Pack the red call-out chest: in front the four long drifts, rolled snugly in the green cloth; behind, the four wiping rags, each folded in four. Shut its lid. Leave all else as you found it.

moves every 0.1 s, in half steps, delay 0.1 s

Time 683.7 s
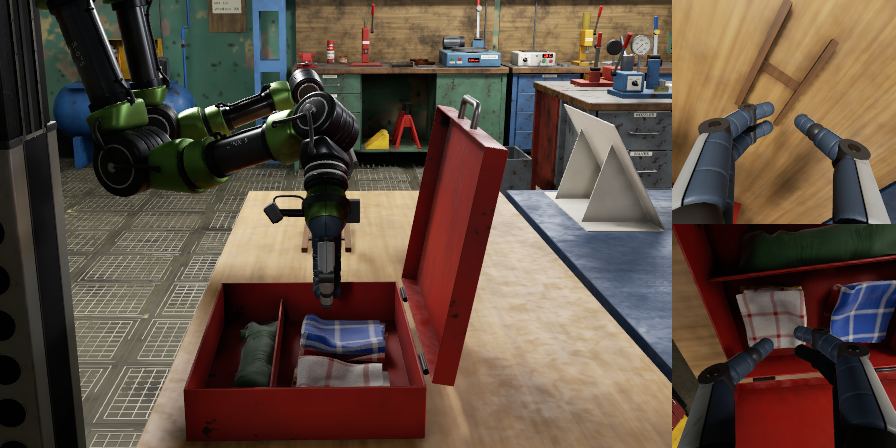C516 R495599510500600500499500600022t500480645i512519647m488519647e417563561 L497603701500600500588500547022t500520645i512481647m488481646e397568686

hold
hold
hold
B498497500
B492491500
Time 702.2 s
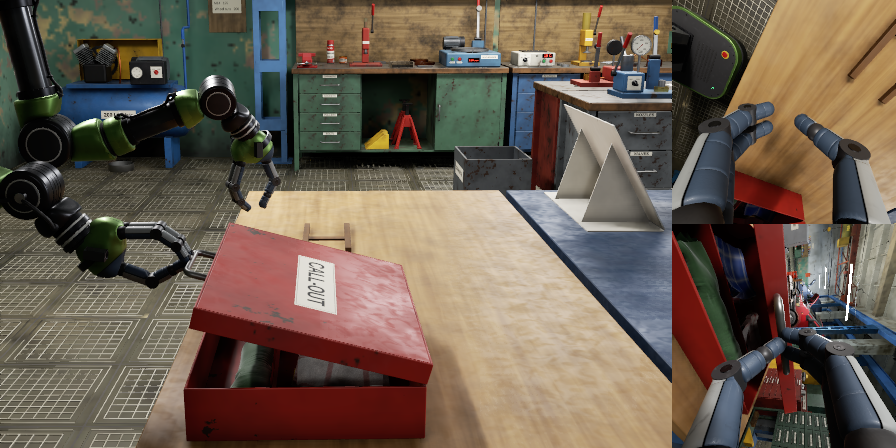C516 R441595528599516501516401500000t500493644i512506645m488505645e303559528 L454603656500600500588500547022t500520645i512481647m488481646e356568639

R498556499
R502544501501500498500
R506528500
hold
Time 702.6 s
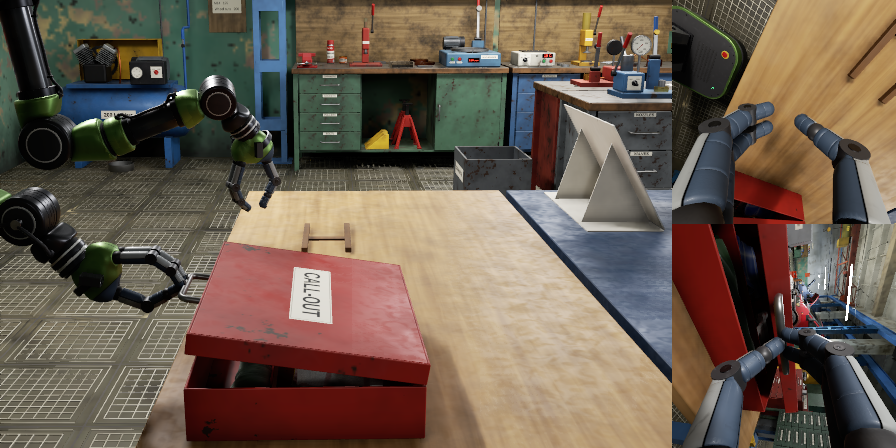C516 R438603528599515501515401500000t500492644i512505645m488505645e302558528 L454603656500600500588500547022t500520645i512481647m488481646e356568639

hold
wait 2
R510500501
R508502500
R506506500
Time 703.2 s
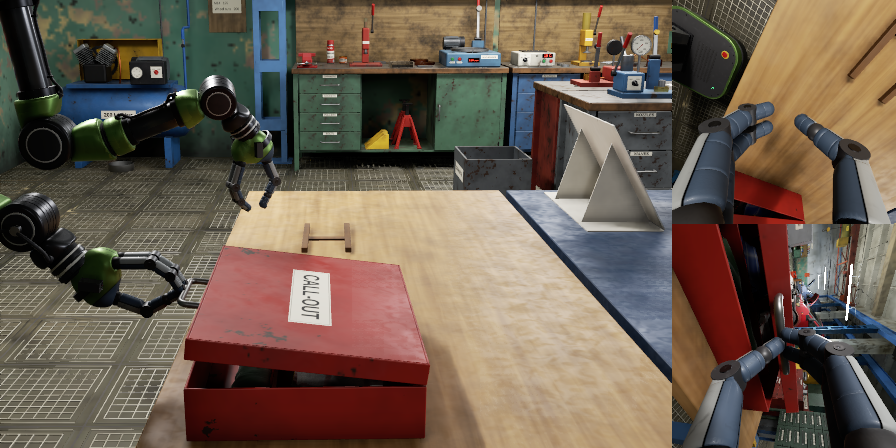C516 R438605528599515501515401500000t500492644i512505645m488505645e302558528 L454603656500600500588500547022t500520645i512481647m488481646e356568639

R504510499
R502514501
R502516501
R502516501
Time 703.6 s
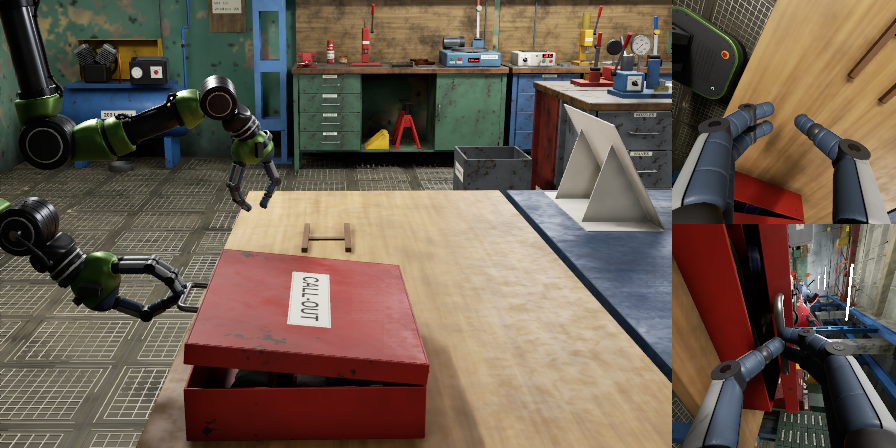C516 R438607528599515501515401500000t500492645i512505645m488505645e302558528 L454603656500600500588500547022t500520645i512481647m488481646e356568639

R502516501
R504516501
R504516499
R504516499
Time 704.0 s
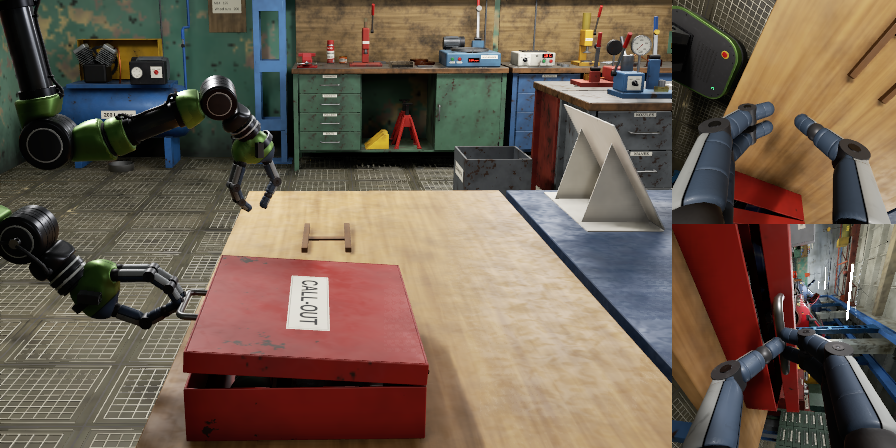C516 R437610528599515501515401500000t500492645i512504645m488504645e302558528 L455603656500600500588500547022t500520645i512481647m488481646e356568639

R504516499
R504516499
R504516499
R504512499
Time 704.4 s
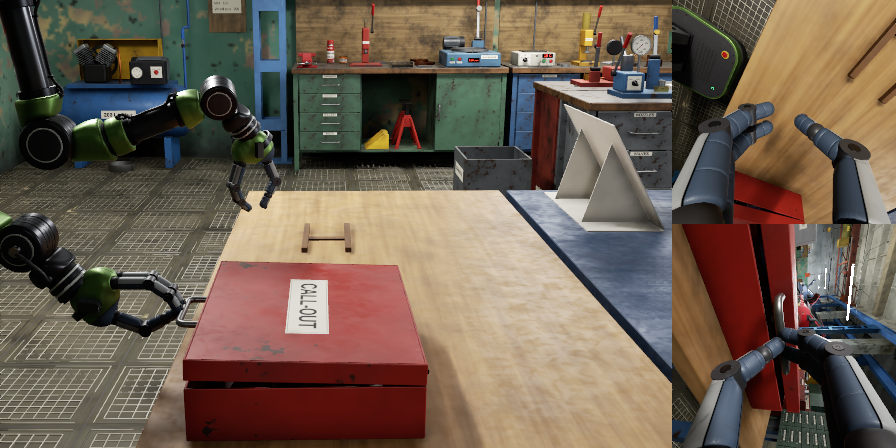C516 R437613528599515501515401500000t500492645i512504645m488504645e303558528 L455603656500600500588500547022t500520645i512481647m488481646e356568639

R504510499
hold
hold
R506498500
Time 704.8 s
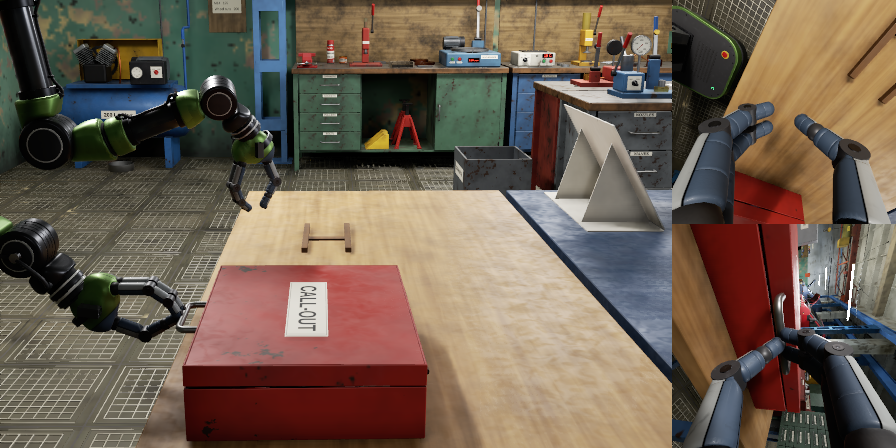C516 R437615528599515501515401500000t500492645i512504645m488504645e304559528 L455603656500600500588500547022t500520645i512481647m488481646e356568639

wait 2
R506498500
hold
R504500499
R504502499
R504504499
R504504501
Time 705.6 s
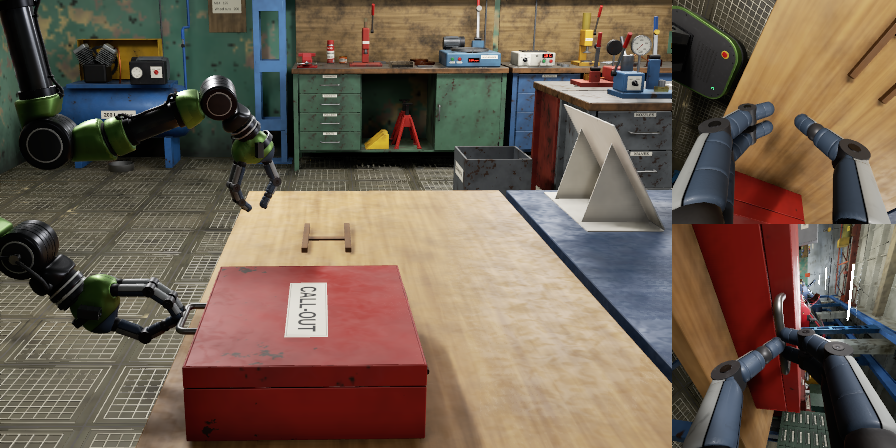C516 R437615528599515501515401500000t500492645i512504645m488504645e304559528 L455603656500600500588500547022t500520645i512481647m488481646e356568639

R502504501
hold
R504504499
hold
hold
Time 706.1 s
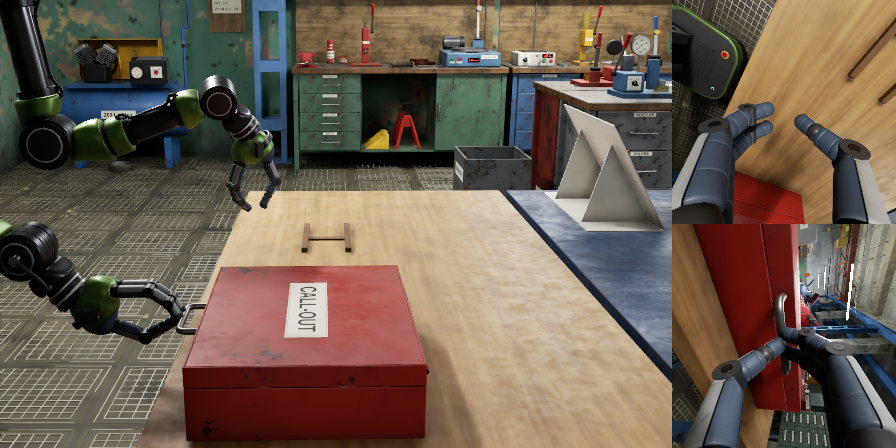C516 R437616528599514501514401500000t500494644i512506645m488505645e304559528 L454603656500600500588500547022t500520645i512481647m488481646e356568639

hold
R496502499
R488500499
R482498499
R477498500
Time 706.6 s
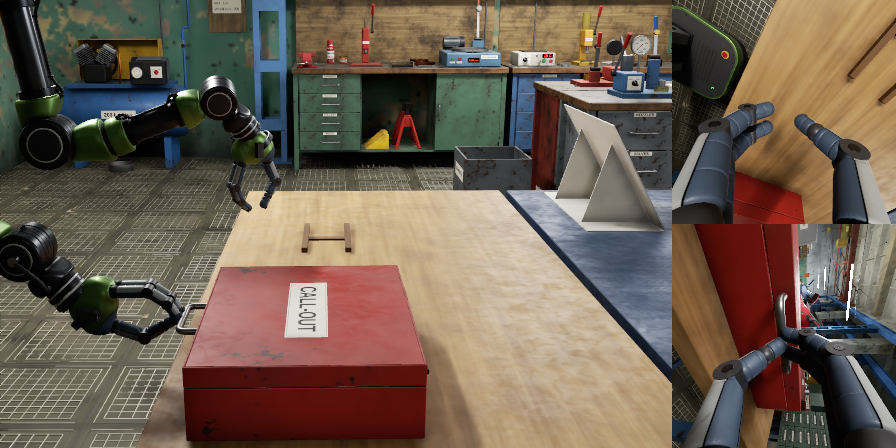C516 R436616528599514501514401500000t500495644i512505645m488505645e303559528 L455604656500600500588500547022t500520645i512481647m488481646e356568639

R481500501t500502499i500497499m500498499
R487500501501500498500t500503499
Rt500504498i500496499m500497499
Rt500505498i500496499m500497499
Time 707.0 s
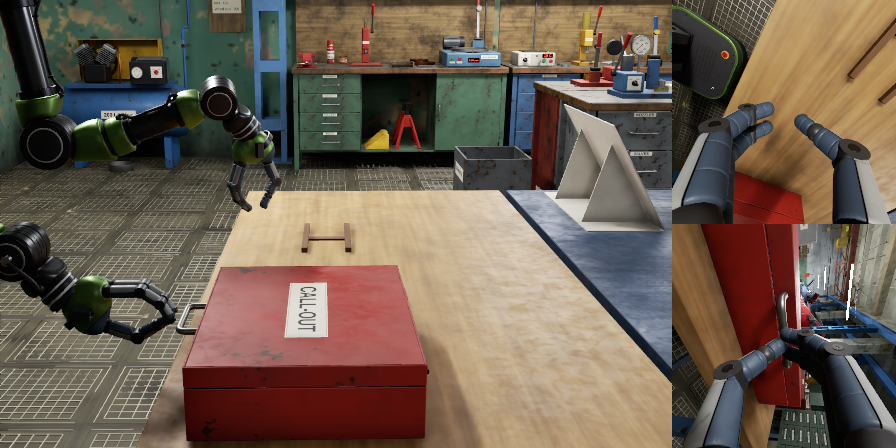C516 R434616528599514501514401500000t500495644i512504645m488505645e301557528 L455603656500600500588500547022t500520645i512481647m488481646e356568639

Ri500495498m500496498
Rt500503499i500497499m500498499
R498500499t500499501i500500501m500501501
Ri500501501
R492496500t500491502i500508502m500509502
R486494498t500477502i500521502m500522502
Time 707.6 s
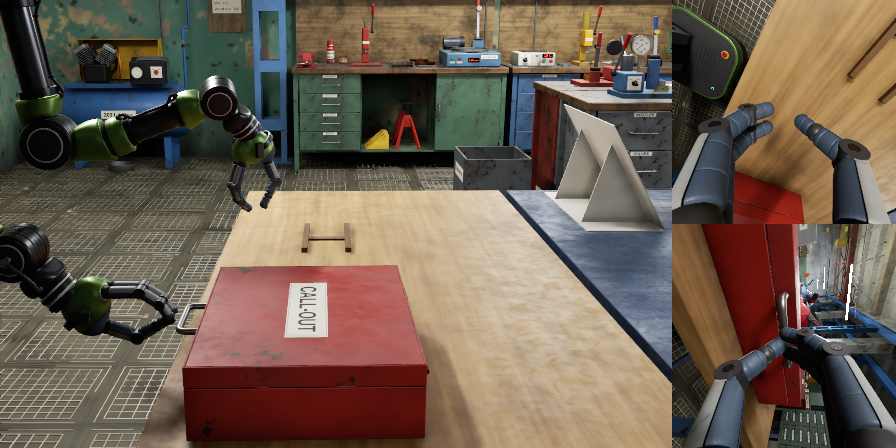C516 R433616528599514501514401500000t500494644i512505646m488505646e301557529 L455603656500600500588500547022t500520645i512481647m488481646e356568639

R475490499t500469501i500530501m500527501
R469486500t500475499i500527499m500525499
R465482501t500486499m500516499
R463482500i500508499
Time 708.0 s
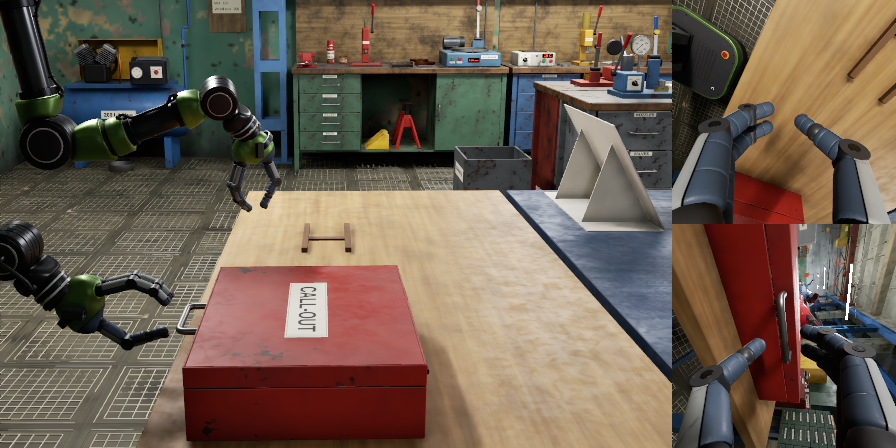C516 R431615528599514501514401500046t500467646i512530648m488530647e298556529 L455603656500600500588500547022t500520645i512481647m488481646e356568639

R463482500t500498500
R463482498
R467484499
R473488499
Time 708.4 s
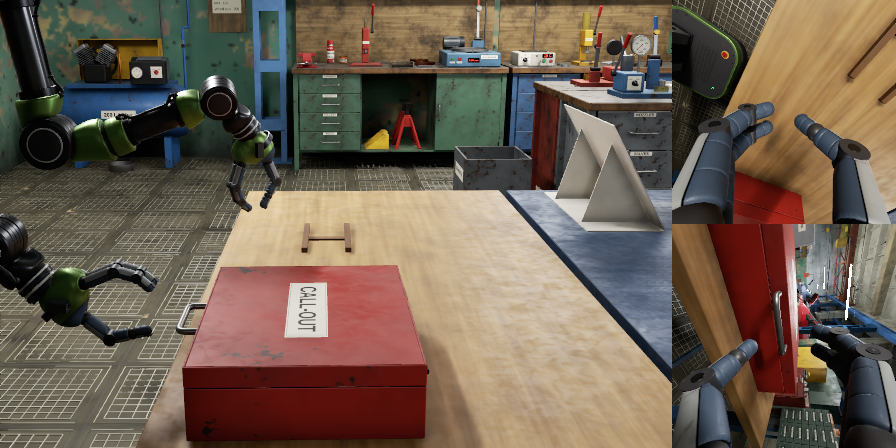C516 R425612528599514501514401500059t500461645i512538647m488538647e293552529 L455603656500600500588500547022t500520645i512481647m488481646e356568639

R484492500
hold
hold
hold
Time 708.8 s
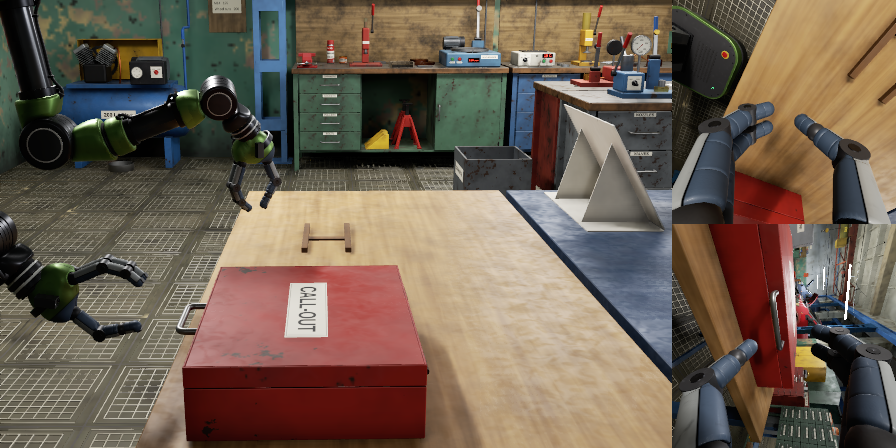C516 R422610528599514501514401500059t500461645i512538647m488538647e290550529 L455603656500600500588500547022t500520645i512481647m488481646e356568639

hold
hold
hold
R501502498
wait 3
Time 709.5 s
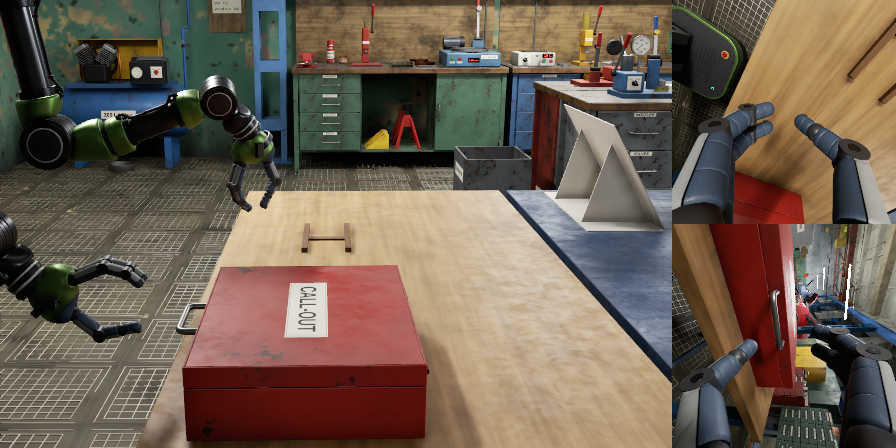C516 R422611528599514501514401500059t500461645i512538647m488538647e290550530 L455603656500600500588500547022t500520645i512481647m488481646e356568639

hold
R498496499t500492500i500507500m500508500 L498496499t500508500i500492500m500492500
R496490499t500484500i500516500m500516500 L496492501t500516500i500484500m500484500
R497484497t500481500i500519500m500519500 L494488500t500523500i500476500m500477500
R495478496 L493484502t500526500i500473500m500473500
R495474496 L491482502t500525500i500475500m500475500
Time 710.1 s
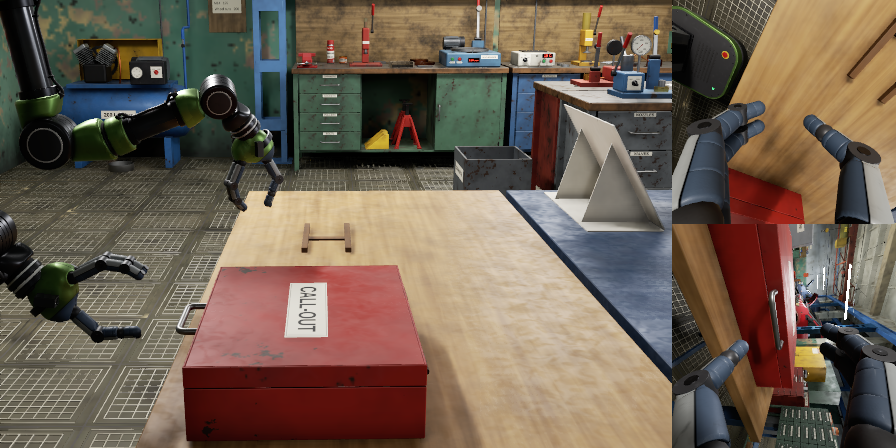C516 R422610528599514501514401500086t500448646i512551647m488551647e290550530 L454603656500600500588500547050t500534646i512467647m488467647e356568639

R495472496 L491480504m500483500
R495474496 L491480504i500491499
R495474496 L491480502
R495474495 L491480502
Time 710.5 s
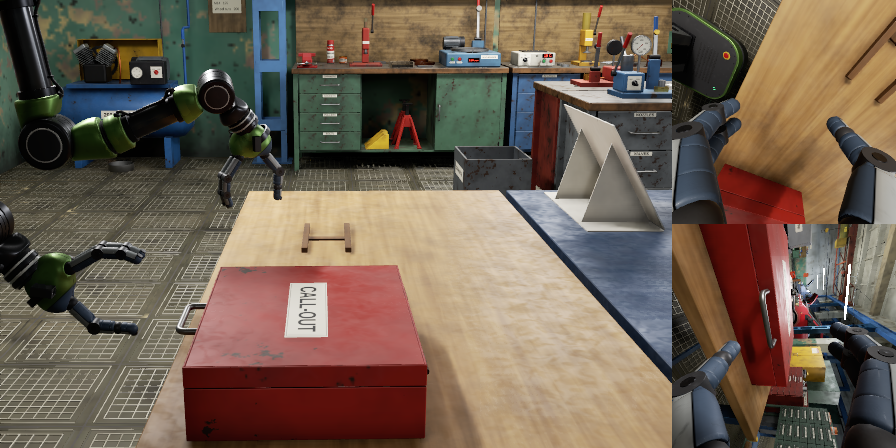C516 R421606527599514501514401500099t500441646i512557647m488558647e288549532 L453600656500600500588500547098t500558646i512444647m488443647e355568640

R495472495 L491480502
R495472495 L491482502
R495472496 L491480502
R495474496 L491480502
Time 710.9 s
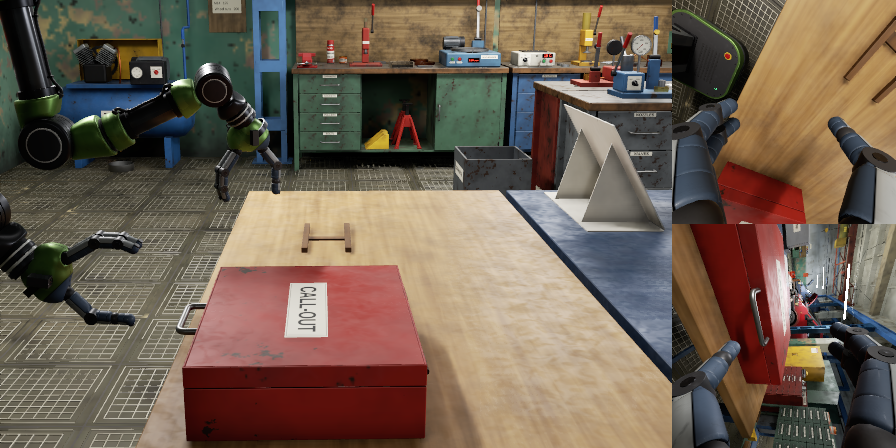C516 R421601526599514501514401500099t500441646i512558647m488558647e287548534 L452597657500600500588500547100t500559646i512442647m488443647e355568640

R495474496 L491480504
R495474496 L491480504
R495474496 L491480504
R495472495 L491482502
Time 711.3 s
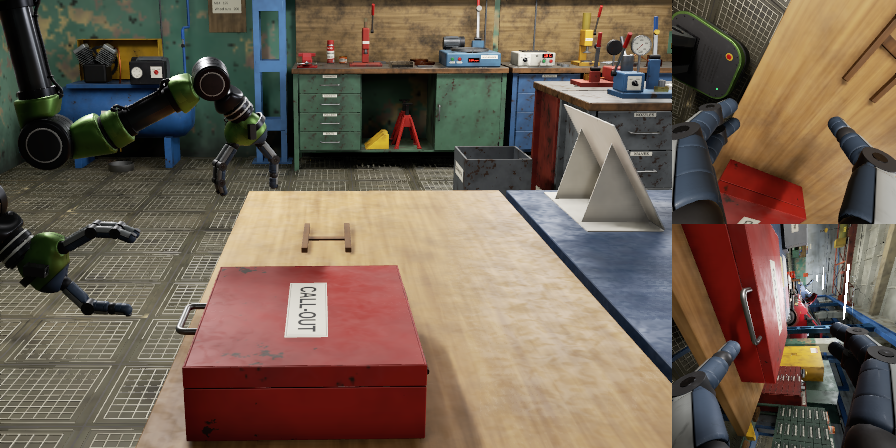C516 R420597526599514501514401500099t500441646i512558647m488558647e285546536 L451594657500600500588500547100t500559646i512442647m488443647e355568640

R495472495 L491482502
R495472495 L491480502
R495474496 L491480502
R495478496 L493482502
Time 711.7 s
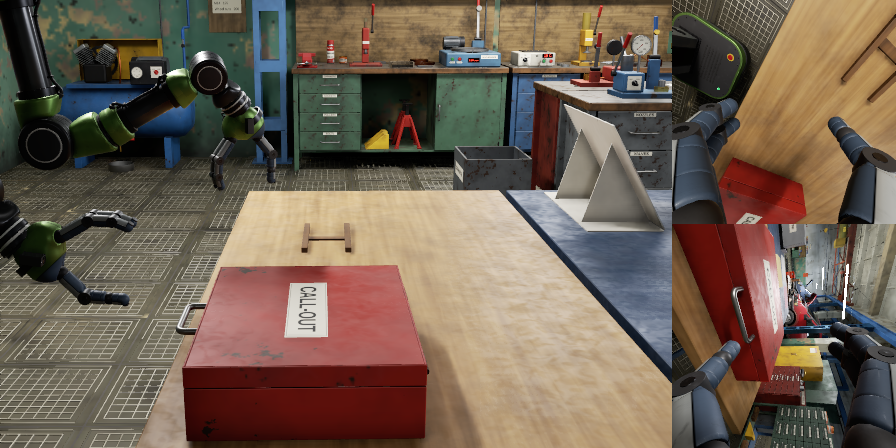C516 R419593525599514501514401500099t500441646i512558647m488558647e284545538 L450591657500600500588500547100t500559646i512442647m488443647e355568640

R495484496 L493486502
R497488497
hold
hold
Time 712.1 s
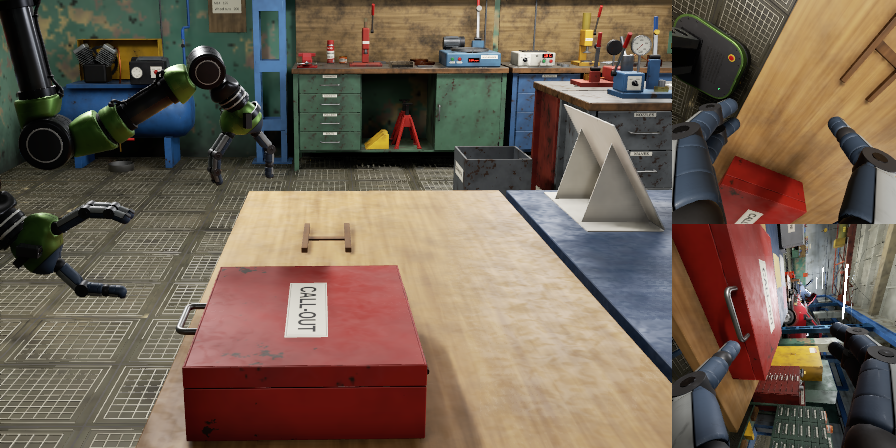C516 R419590525599514501514401500099t500441646i512558647m488558647e284544540 L449588658500600500588500547100t500559646i512442647m488443647e355568640

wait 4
L499500502
hold
hold
hold
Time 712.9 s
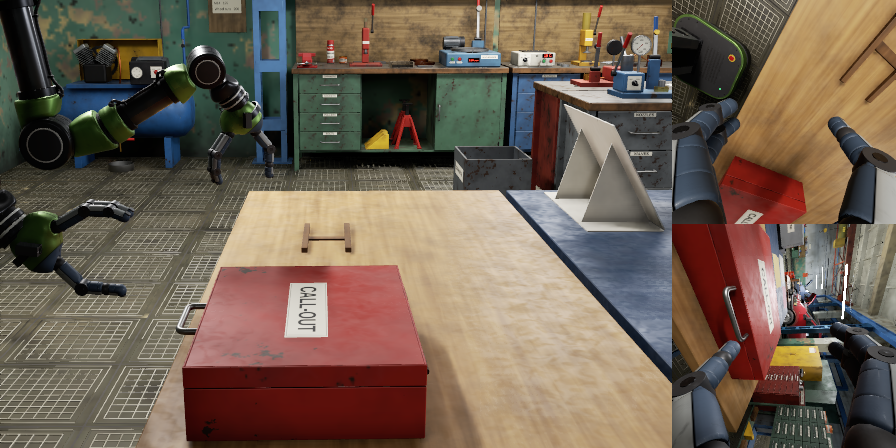C516 R419590525599514501514401500099t500441646i512558647m488558647e284544541 L449589658500600500588500547100t500559646i512442647m488443647e355568640

L498498499
hold
hold
hold
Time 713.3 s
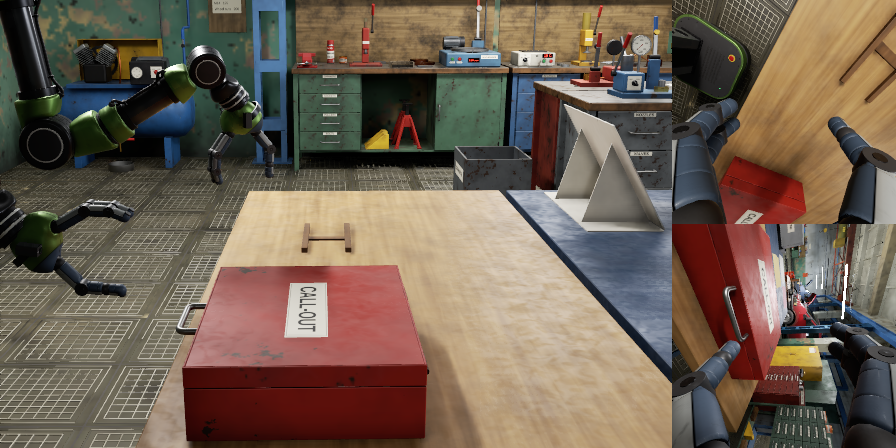C516 R419590525599514501514401500099t500441646i512558647m488558647e284544541 L449588658500600500588500547100t500559646i512442647m488443647e355568640

hold
hold
hold
hold
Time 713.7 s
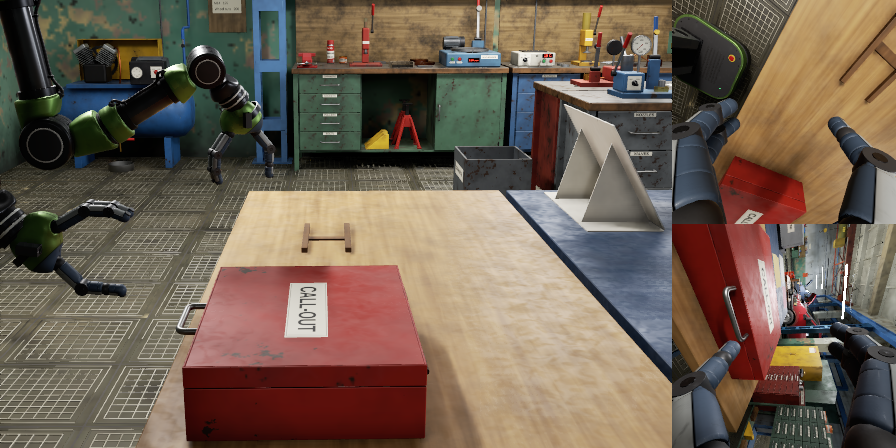C516 R419590525599514501514401500099t500441646i512558647m488558647e284544541 L449588658500600500588500547100t500559646i512442647m488443647e355568640

done
